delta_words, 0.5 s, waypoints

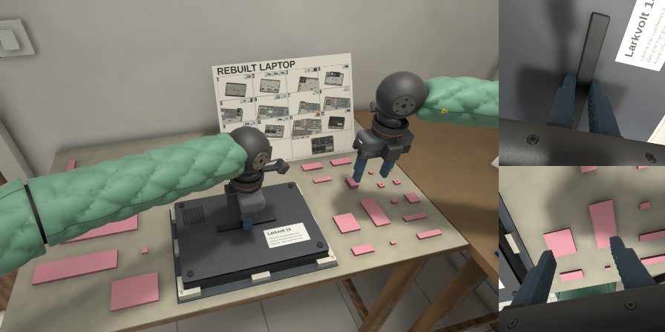R 291 504 543, -1 100 1, 97 0 24, 60. L -2 576 460, 0 100 0, 25 0 -97, 15. Camera 635, 1 66 75, 100 -1 0

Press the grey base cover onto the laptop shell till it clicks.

R right 0 L right 1 down 5 tipaway 0 close 7
